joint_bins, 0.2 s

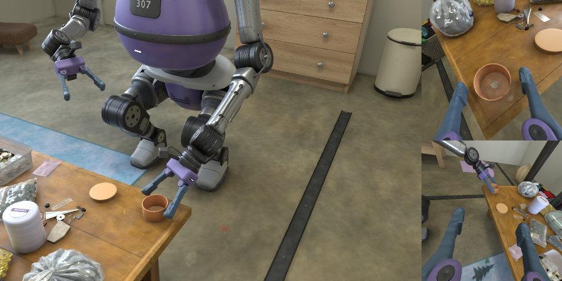R joints -8 23 -20 110 67 -50 122, 395 -83 213, 37 81 -46, 91 -42 -1, 100. L joints 11 20 -17 60 65 -26 127, 564 282 42, 69 -34 -64, -44 -90 0, 100. Torso joints 9. Camera 1228 749 753, -76 -36 -54, -44 90 2

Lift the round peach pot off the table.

128 128 128 128 128 128 128 255 131 126 127 121 134 130 121 255 128
